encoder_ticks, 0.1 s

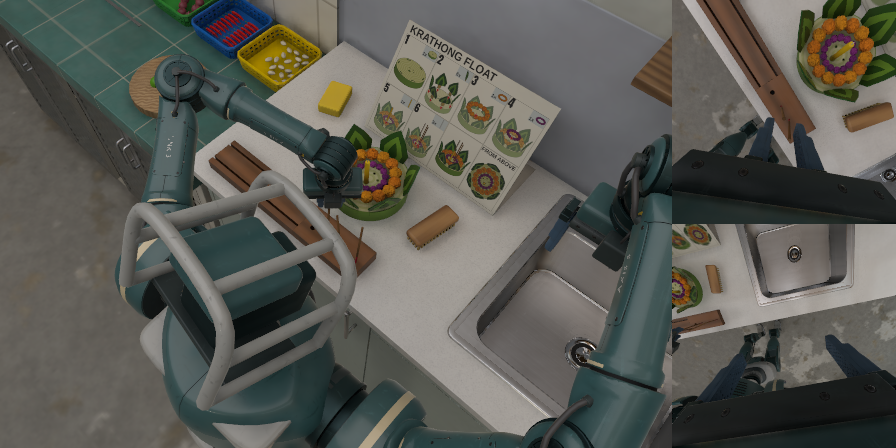R joints -12 146 39 73 -37 115 -159, 371 -305 1456, 0 0 -100, 0 -100 0, 110. L joints 114 40 -106 122 -83 90 -58, 386 164 1121, 13 18 -97, 69 -72 -5, 28. Torso joints 493. Base. Camera -86 -271 2109, 38 34 -86, 66 -75 0
1914,3712,2490,2874,1623,3353,244,110,3348,2501,846,3435,1100,3069,1394,28,493,0,0,2048

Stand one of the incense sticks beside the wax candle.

1914,3712,2490,2874,1623,3353,244,110,3344,2501,844,3435,1095,3066,1393,28,493,0,0,2048
